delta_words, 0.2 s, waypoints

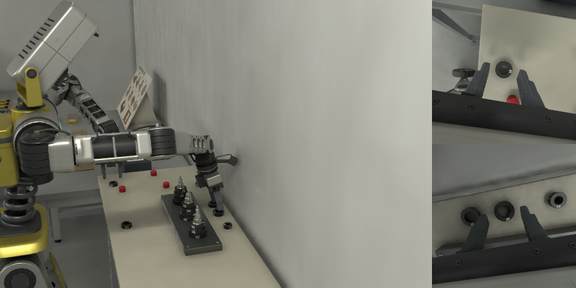R 3 769 1597, 23 97 7, 30 0 -95, 53. L -382 768 1830, -7 94 35, 98 0 18, 46. Base. Camera 813, 0 33 94, 100 0 0

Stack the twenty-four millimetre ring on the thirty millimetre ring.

R down 1 L down 1 tipaway 0 B500500500
